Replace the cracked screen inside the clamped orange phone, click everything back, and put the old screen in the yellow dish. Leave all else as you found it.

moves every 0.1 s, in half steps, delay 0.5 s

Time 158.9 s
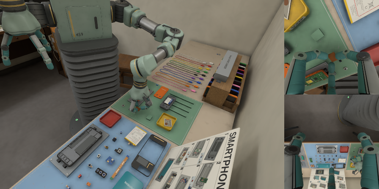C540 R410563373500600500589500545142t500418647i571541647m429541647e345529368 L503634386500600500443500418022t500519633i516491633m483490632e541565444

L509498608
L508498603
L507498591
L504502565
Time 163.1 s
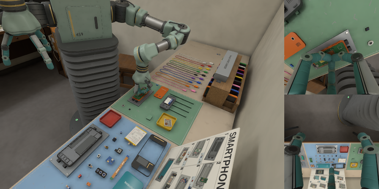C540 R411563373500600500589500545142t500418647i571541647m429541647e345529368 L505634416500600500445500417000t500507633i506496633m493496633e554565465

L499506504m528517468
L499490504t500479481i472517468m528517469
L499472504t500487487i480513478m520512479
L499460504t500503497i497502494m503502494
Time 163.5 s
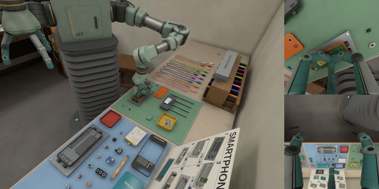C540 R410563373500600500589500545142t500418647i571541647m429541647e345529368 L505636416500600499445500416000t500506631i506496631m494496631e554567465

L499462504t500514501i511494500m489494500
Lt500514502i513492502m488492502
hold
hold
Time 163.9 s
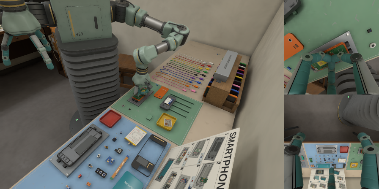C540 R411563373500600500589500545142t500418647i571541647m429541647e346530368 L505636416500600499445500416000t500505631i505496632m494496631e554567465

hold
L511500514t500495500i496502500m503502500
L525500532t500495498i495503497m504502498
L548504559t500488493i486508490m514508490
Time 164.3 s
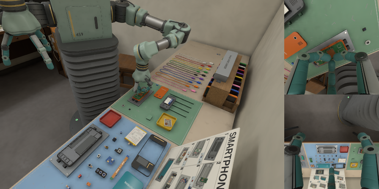C540 R410563373500600500589500545142t500418647i571541647m429541647e345529368 L505631416500600499445500416014t500517632i512493631m487493631e554563466

L565506579t500498499i497502498m503502498
L578508592t500492496i489506493m511506493
L583506598t500505504i505497505m495497505
L585506596t500504503i506497505m495497505
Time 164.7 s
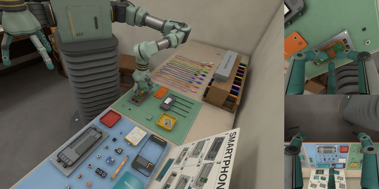C540 R411563373500600500589500545142t500418647i571541647m429541647e345529368 L505631416500600500445500416024t500519633i517490633m483490632e554563466

L580508592t500505504i506496505
L562514573
L540520550
L519516526
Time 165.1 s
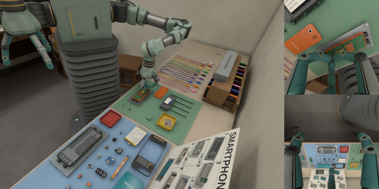C540 R411563373500600500589500545142t500418647i571541647m429541647e345529368 L515632428500600499445500416004t500511629i508495627m492495627e560562482

hold
hold
L499498501
hold
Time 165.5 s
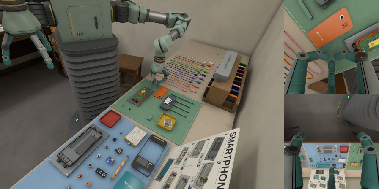C540 R411563373500600500589500545142t500418647i571541647m429541647e345529368 L530634444500600499445499416014t500515633i513493632m487493632e562560505

L499500501
L499510501
L496522501
L496526501
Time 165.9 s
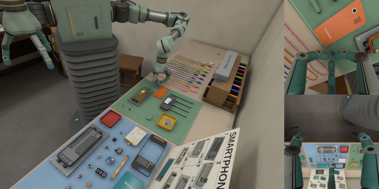C540 R411563373500600500589500545142t500418647i571541647m429541647e346529368 L532636447500600500445500416014t500515633i513492632m487493632e562560509

L496522501
hold
hold
hold
Lt500495500i497502501m503502501
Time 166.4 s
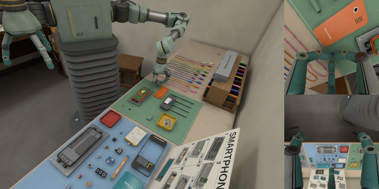C540 R411563373500600500589500545142t500418647i571541647m429541647e346529368 L532638447500600500445500416014t500515633i513492632m487493632e562561509

Lt500494500i496502501m504502501
Lt500495500i495502500m504502500
Lt500495500i495503500m505503500
Lt500499499i498502498m502501498
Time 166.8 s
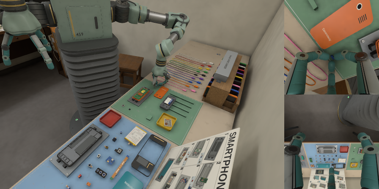C540 R411563373500600500589500545142t500418647i571541647m429541647e346529368 L532641447500600500445500416014t500515633i513492632m487493632e561562508

Lt500497497i495503496m505503496
Li495504495m505504495
Li495503496
Lm505503496
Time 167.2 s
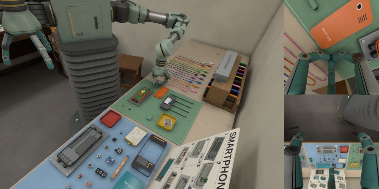C540 R411563373500600500589500545142t500418647i571541647m429541647e345529368 L532641447500600500445500416007t500510633i510494634m490494633e561562508

hold
hold
L499494501t500498498i497502497m504502497
L499488501
L499478501
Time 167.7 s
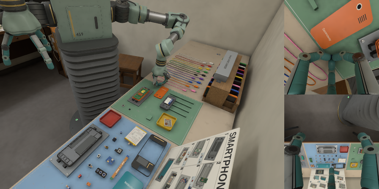C540 R411563373500600500589500545142t500418647i571541647m429541647e345529368 L532641447500600500445500416006t500510633i510494633m490495633e561562508

L499468501
L499462501
L499462501
L499474501
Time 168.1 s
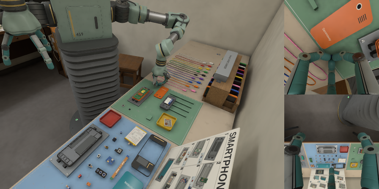C540 R411563373500600500589500545142t500418647i571541647m429541647e346529368 L532641447500600500445500416006t500511633i510494633m490494633e561562508

Lt500497498i496502497
hold
hold
L488496487i496503497
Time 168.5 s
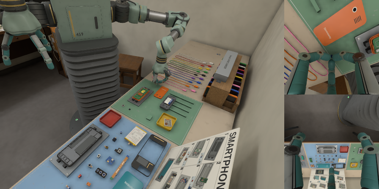C540 R411563373500600500589500545142t500418647i571541647m429541647e346529368 L532636447500600500445500416006t500511632i510494633m490494633e562560509

L472496471
L450496445m505503496
L433496428
L425496419
L426496424
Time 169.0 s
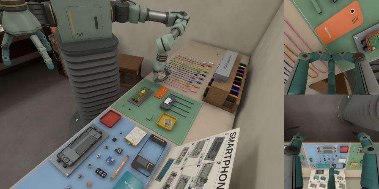C540 R411563373500600500589500545142t500418647i571541647m429541647e346529368 L532634447500600500445500416006t500511632i510494633m490494633e562559510

L444500442t500496498
L464504465
L483506486
hold
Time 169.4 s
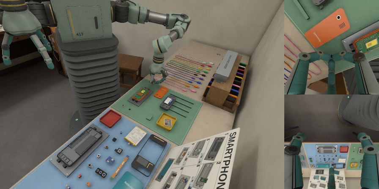C540 R411563373500600500589500545142t500418647i571541647m429541647e346529368 L525634440500600500445500416006t500511632i510494633m490494633e562561498

hold
L499498501
hold
hold
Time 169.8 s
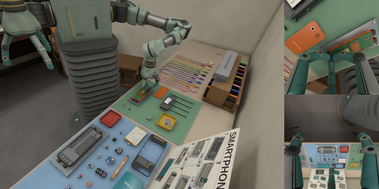C540 R411563373500600500589500545142t500418647i571541647m429541647e346529368 L515634428500600500445500416006t500511633i510494633m490494633e559564482

L499500501500502500500
L499504501500504500500
hold
L499502501t500497499i497502498m504503497
Lt500499499i499501499m501501499
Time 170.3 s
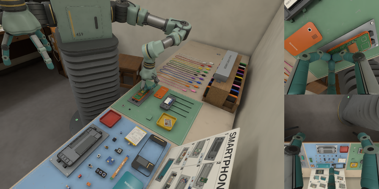C540 R411563373500600500589500545142t500418647i571541647m429541647e345529368 L514635427500600500445500416006t500511633i510494633m490494633e559565481

Lt500501500i501500500m499500500
Lt500503500i502499500m498499500
Lt500504500i503498500m497498500
Li502499500
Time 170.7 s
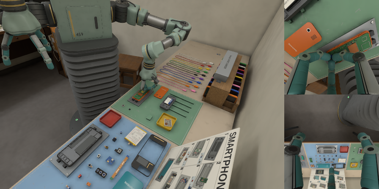C540 R411563373500600500589500545142t500418647i571541647m429541647e345529368 L514636427500600500444500417006t500510633i510494633m490494633e559565480

Lm499499500
hold
hold
hold
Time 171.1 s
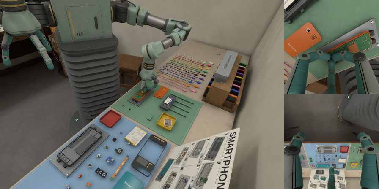C540 R411563373500600500589500545142t500418647i571541647m429541647e345529368 L514636427500600500444500417009t500512633i511494633m489494633e559565480

L500492503
L500486503t500496500i496502500m504502500
L499478501t500495500i495502500m504503500
L499476501t500495500i495503500m504503500
L499472501t500495500i495503499m505503499
L499474501t500496500i495503499m505503499
L499480501i498501500m502501500
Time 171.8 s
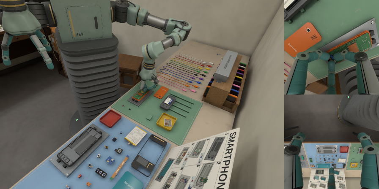C540 R411563373500600500589500545142t500418647i571541647m429541647e345529368 L514635427500600500444500417013t500514632i513493633m488493633e559565480

Lt500498498i496502497m504502497
Lt500497498i495503497
hold
hold
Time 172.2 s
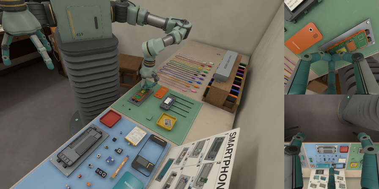C540 R411563373500600500589500545142t500418647i571541647m429541647e345529368 L514631427500600500444500417000t500508633i507496633m493496633e559563481

L499514499
L497530497500498500500
L497538497
L499534499
L499528501500498500500
L500528503t500493496i491506493m509505494
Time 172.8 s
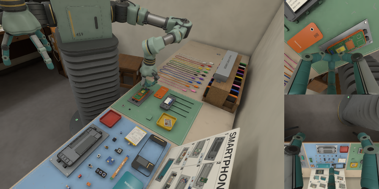C540 R411563373500600500589500545142t500418647i571541647m429541647e345529368 L514630427500600500444500417000t500508633i506496634m493496633e559562481

L499528504t500485488i481512481m520512481
L499522504t500479481i473517468m528516469
L499506504t500478481i472517467m528516468
L499488504t500479481i472517468m528516469
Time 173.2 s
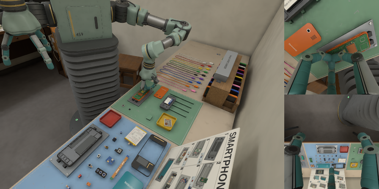C540 R411563373500600500589500545142t500418647i571541647m429541647e345529368 L514635427500600500445500417000t500507633i506496633m493496633e559565480

L499472504t500485487i478513477m522513478
L497460503t500498496i493505493m508504493
L499464504t500507500i505498500m496497500
Lt500507501i507496501m494496501
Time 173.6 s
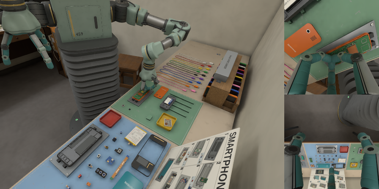C540 R410563373500600500589500545142t500418647i571541647m429541647e346530368 L514636426500600499445499416000t500505630i505496631m494496630e559566480

hold
Li503498501
Lt500501501m499499501
L496498499500502500500t500502500i501499500m499499500
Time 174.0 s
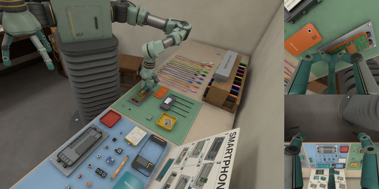C540 R411563373500600500589500545142t500418647i571541647m429541647e346529368 L514633426500600500445500416000t500506631i505497632m494497631e559564480

L488498484500508500500
L477500467500514500500t500501500
L460502438500526500500
L446506416499536499500
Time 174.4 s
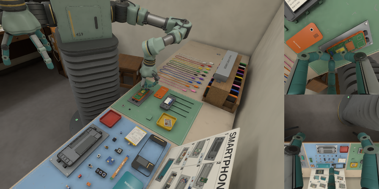C540 R411563373500600500589500545142t500418647i571541647m429541647e345529368 L514630427500600500445500416010t500513632i511493632m489494632e559563480

L437508397499542499500
L433508393500546500500
L433508393500546500500
L435508398500544500500
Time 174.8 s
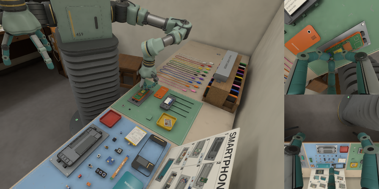C540 R411563373500600500589500545142t500418647i571541647m429541647e345529368 L512631424500600500442500419013t500514632i512493632m488493632e558563477

L448514420497534500500
L464520446497524500500
L482518473
hold
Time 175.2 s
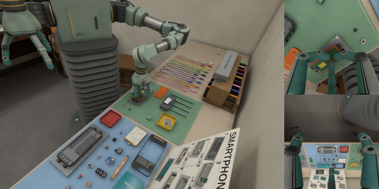C540 R411563373500600500589500545142t500418647i571541647m429541647e346529368 L502632408500600500425500434013t500515632i512493633m488493632e550564458

hold
L503498503500500500500
hold
hold
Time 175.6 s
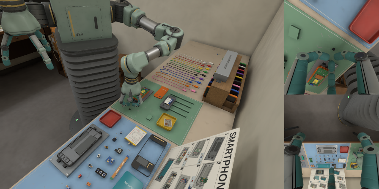C540 R410563373500600500589500545142t500418647i571541647m429541647e345529368 L492635392500600500412500453013t500515632i512493633m488493632e540564443

L499510501500502500500
L499522501
L500528503
L500522503
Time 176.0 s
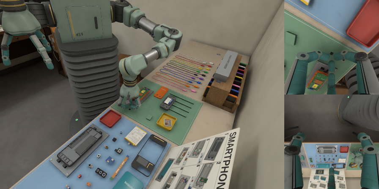C540 R410563373500600500589500545142t500418647i571541647m429541647e345529368 L492637391500600500411500455013t500515632i512493633m488493632e539565441

hold
hold
hold
L500498503t500496500i497502500m503502500
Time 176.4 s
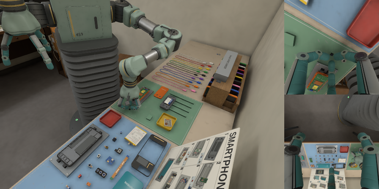C540 R410563373500600500589500545142t500418647i571541647m429541647e345529368 L491638391500600500410500456013t500515632i512493633m488493632e538566441

Lt500495500i496503500m504502500
Lt500495500i496503500
Lt500495500i496503500m504502500
Lt500501500i496502500m502501500
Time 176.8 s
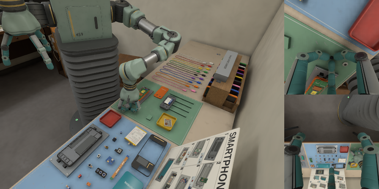C540 R410563373500600500589500545142t500418647i571541647m429541647e345529368 L491641391500600500410500456013t500515632i512493633m488493632e538568441

Lt500499498i497502497m502502498
Lt500497497i495503495m505503496
Li496502496
hold
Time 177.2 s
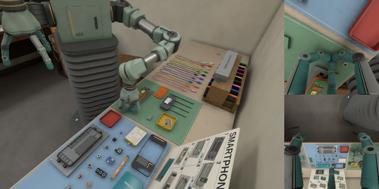C540 R410563373500600500589500545142t500418647i571541647m429541647e345529368 L491641391500600500410500456005t500510633i509495633m491494632e538568441

hold
L500494503
L500488503
L501476501
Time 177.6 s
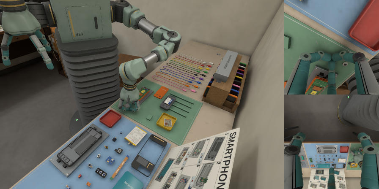C540 R410563373500600500589500545142t500418647i571541647m429541647e345529368 L491641391500600500410500456004t500510633i508495633m491495633e538568441

L501466501
L500462503
L500464503
L500474503
hold
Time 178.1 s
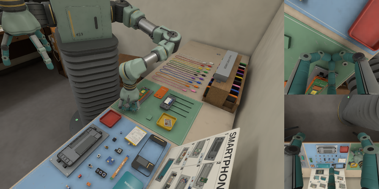C540 R410563373500600500589500545142t500418647i571541647m429541647e345529368 L491641391500600500410500456004t500510633i508495633m491495633e538567441

hold
hold
L507498513
L516498529
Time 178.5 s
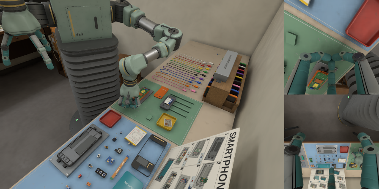C540 R410563373500600500589500545142t500418647i571541647m429541647e345529368 L491635391500600500410500456004t500510633i508495633m491495633e539564441

L532496553
L541496569
L545496576
L543498570
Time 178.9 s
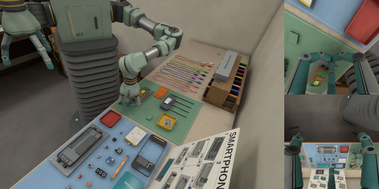C540 R410563373500600500589500545142t500418647i571541647m429541647e345529368 L492634391500600500410500456004t500510633i508495633m491495633e539563441

L532502553
L519506534
hold
hold
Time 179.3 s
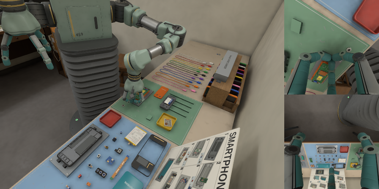C540 R410563373500600500589500545142t500418647i571541647m429541647e345529368 L497634399500600500410500456004t500510633i508495633m491495633e544562448

hold
hold
L500498503
hold
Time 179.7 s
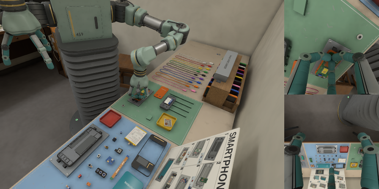C540 R411563373500600500589500545142t500418647i571541647m429541647e345529368 L502634408500600500410500456004t500510633i508495633m491495633e550562457

L500502503
L500506503500498500500
hold
Lt500498499i497502498m504502497
Lt500499499i499501499m501501499
Lt500501500i501500500m499500500
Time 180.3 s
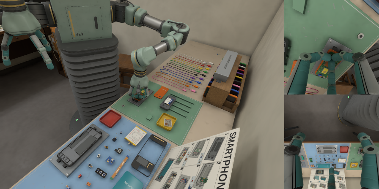C540 R410563373500600500589500545142t500418647i571541647m429541647e345529368 L503635408500600500410500456004t500510633i508495633m491495633e551562458

Lt500502500i502499500m498499500
Lt500503500i503498500m497498500
hold
Lm499499500
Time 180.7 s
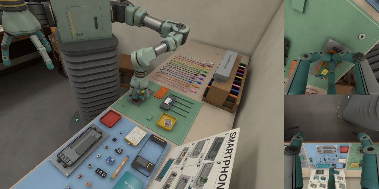C540 R411563373500600500589500545142t500418647i571541647m429541647e345529368 L503636408500600500411500455004t500510633i508495633m491495633e551563458

hold
hold
L499492501
L499486501t500496500i496502500m504502500
